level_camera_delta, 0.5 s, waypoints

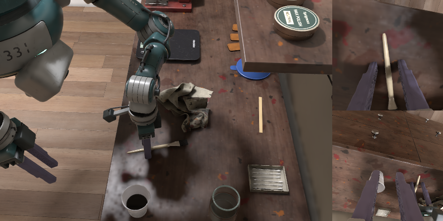R -246 625 371, 38 93 5, -12 0 99, 26. L -60 778 531, 0 100 0, -21 0 98, 34. Camera 790, -1 76 65, 100 1 0

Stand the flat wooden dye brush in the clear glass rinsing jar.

R500500500 L500502501500500500488
